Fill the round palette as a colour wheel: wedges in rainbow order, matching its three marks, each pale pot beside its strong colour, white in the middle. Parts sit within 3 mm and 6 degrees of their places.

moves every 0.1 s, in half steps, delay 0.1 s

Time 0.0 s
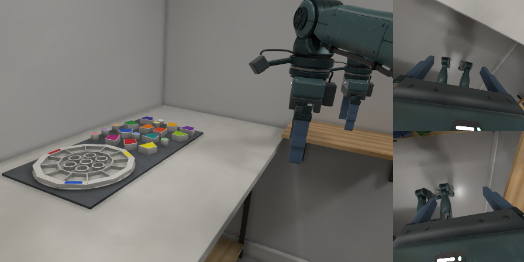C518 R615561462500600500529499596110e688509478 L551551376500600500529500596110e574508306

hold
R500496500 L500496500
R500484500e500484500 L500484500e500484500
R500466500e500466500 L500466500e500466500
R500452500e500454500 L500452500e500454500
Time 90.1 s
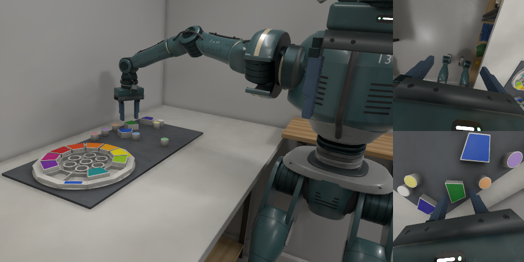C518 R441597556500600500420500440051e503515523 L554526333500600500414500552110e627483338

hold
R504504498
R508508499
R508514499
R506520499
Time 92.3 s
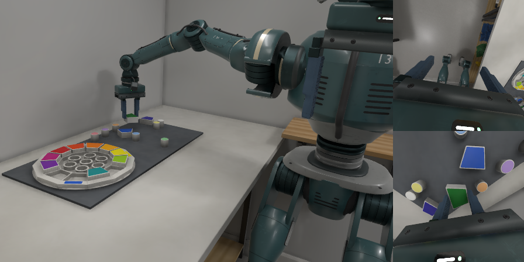C518 R443593550501600500417501444041e506510524 L554526333500600500414500552110e627483338

R511492381498536496500e501442483
R512496372499538494500
R512500369498540493500
R510500368498540493500
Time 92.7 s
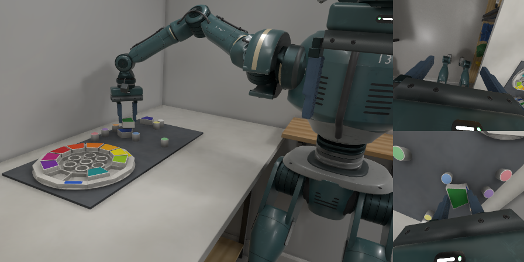C518 R445591525503600499406503467041e507498521 L554526333500600500414500552110e627483338

R509500369499540494500
R511500371499540494500
R509500369499540494500e469488468
R508500371499540494500e465494464
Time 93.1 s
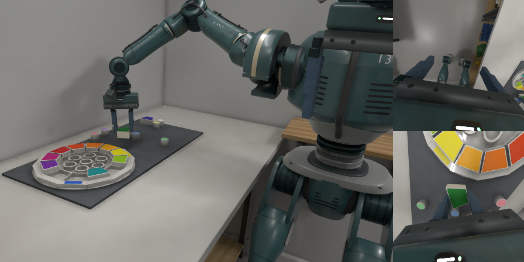C518 R447591498507600497400506494041e502494516 L554526333500600500414500552110e627483338

R509500369501540493500
R510500372501540493500
R510498372502540494500
R507502378502538494500
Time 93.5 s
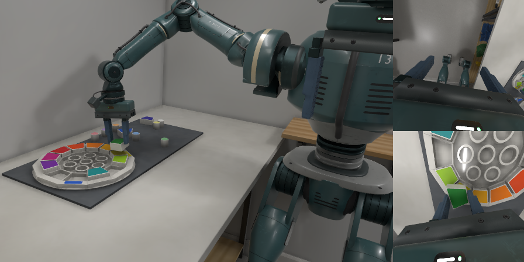C518 R448591470510599496403511522041e495494508 L554526333500600500414500552110e627483338

R505510397501532496500
R504520424500524497500
R502520458500514497500
R501518483
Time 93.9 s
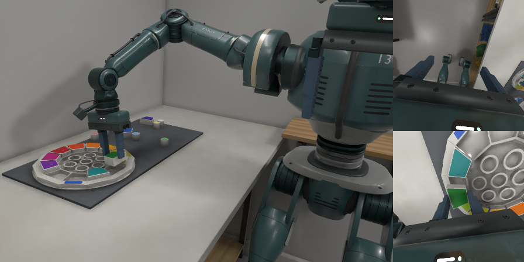C518 R450594451512599495410513542041e487503503 L554526333500600500414500552110e627483338

R500512497
R500508500
R500504500
R500502500
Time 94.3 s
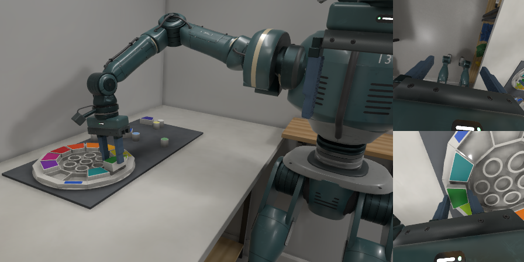C518 R450596450512599494411514543041e486506502 L554526333500600500414500552110e627483338

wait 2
R498500499499500502500
R497500498
R497504498
R498508499
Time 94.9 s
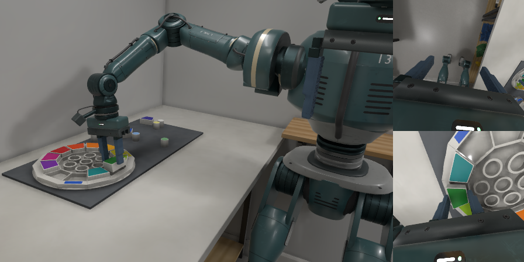C518 R449597450512599494410513543041e486506502 L554526333500600500414500552110e627483338

R496508502502500501500
R493506505503500505500
R496508502509500515500
R503514500510500523500
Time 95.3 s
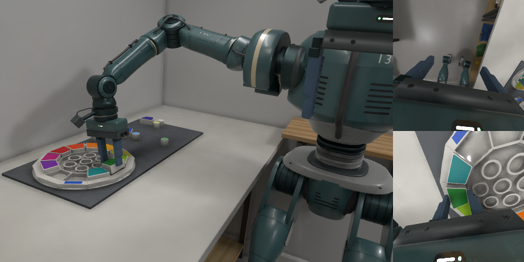C518 R448598450510599495410511543041e485507502 L554526333500600500414500552110e627483338

R504526498508500519500
R503536500
R500532500
R502524501
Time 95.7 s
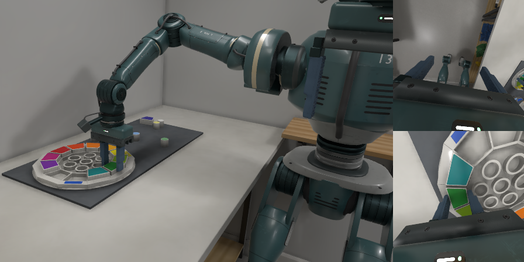C518 R449601449498600501410498543042e485507501 L554526333500600500414500552110e627483338

R502524501
hold
hold
hold
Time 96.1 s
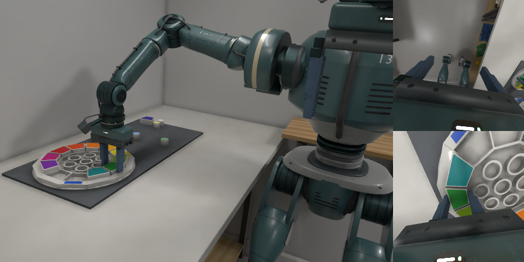C518 R449602449498600500410498543041e485507501 L554526333500600500414500552110e627483338

R500510500
R500502500500500500500
R500500500
R500500500500500500510
hold
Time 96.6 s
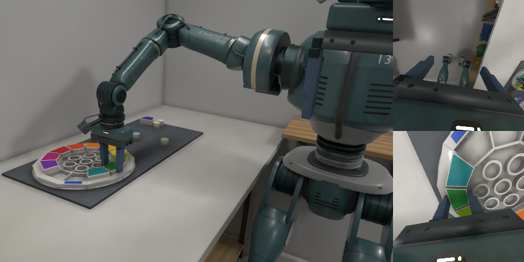C518 R449602449498600500410498543041e485507501 L554526333500600500414500552110e627483338

hold
hold
R500496500
R500482500
R499468504
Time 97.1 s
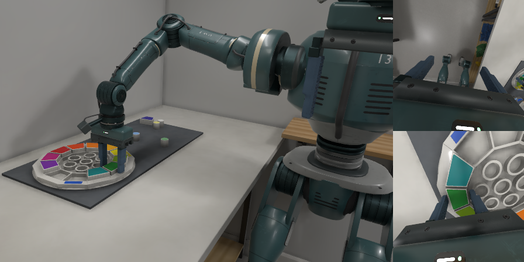C518 R449602449498600500410498543051e485507501 L554526333500600500414500552110e627483338

R497462523500506500500
R495464547500514500500
R495474577500522500500
R495484603500528497500
